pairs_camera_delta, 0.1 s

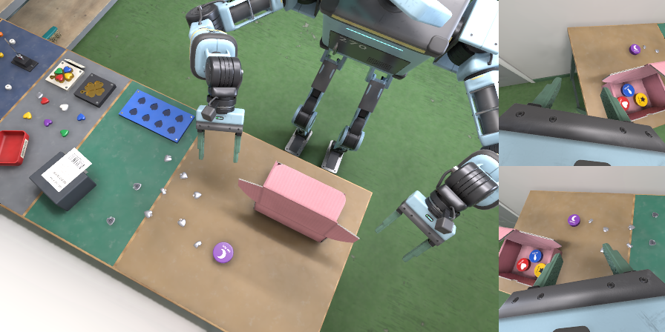R -78 -27 882, -9 90 42, -100 -9 -1, 76. L 339 179 815, -55 68 49, -64 -72 27, 75. Base. Camera 1003, 5 -39 -92

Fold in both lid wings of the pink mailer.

R: position x=-3 y=+17 z=+1 rotation rx=+1.3 ry=+0.9 rz=+2.1 | L: position x=-11 y=+13 z=+3 rotation rx=+1.0 ry=+0.1 rz=-2.2 | base forward=+0 left=+0 turn_left=+0.0
